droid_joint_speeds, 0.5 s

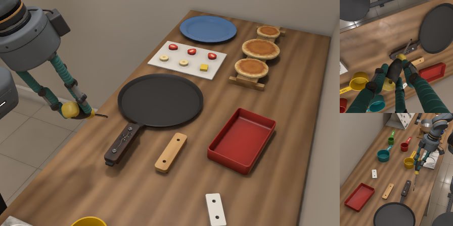R joints 37 -88 -14 135 -16 46 18, 371 119 203, 24 24 -94, -42 90 13, 38. Torso joints 783. Camera 758 -301 647, -30 70 -65, 91 40 1

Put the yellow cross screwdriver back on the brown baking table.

[1.05, -0.07, 0.59, 0.15, 2.20, -0.20, -2.32, 0.76, -0.012]
